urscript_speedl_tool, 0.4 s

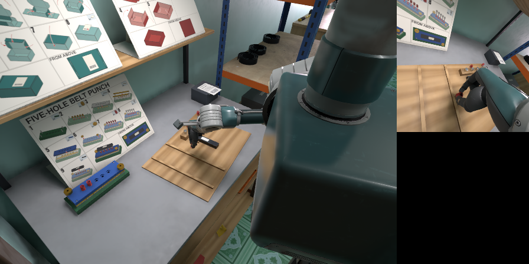R -5 636 664, -7 100 -4, -29 1 96, 3, tips 15 33 124, 16 56 125, 6 45 64, -10 43 57, -22 42 52. Base. Camera 736, 2 66 75, 100 -3 0

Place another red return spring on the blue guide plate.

speedl(in_tool([0.244, -0.025, 0.007, 0.06, 0.11, -0.40]), a=5)
rq_move(255)
set_thumb([0.002, 0.011, -0.005])
set_index([0.001, -0.011, -0.005])
set_middle([0.000, 0.000, -0.003])
set_ring([0.000, 0.000, 0.000])
set_little([0.000, 0.000, 0.000])
set_base([0.000, 0.000, 0.000])
